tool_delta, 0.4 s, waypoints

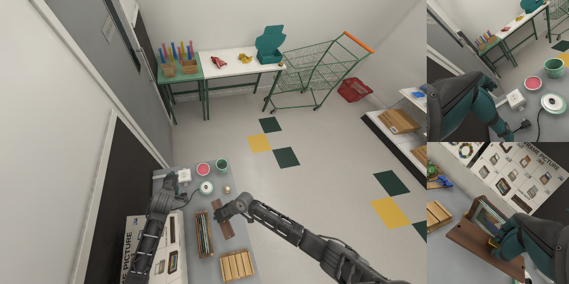R 51 902 39, 0 100 0, -92 0 -39, 10, tips 15 35 124, 21 60 125, 4 60 126, -12 54 122. L -193 764 178, 0 100 0, 19 0 -98, 96, tips 15 12 123, 21 -106 124, 4 -106 125, -13 -107 122. Base. Camera 1066, 0 86 51, 100 0 0

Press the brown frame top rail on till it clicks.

R508549453500501512490t501510496i499494497m500496499r500500500 L500500500500500500500
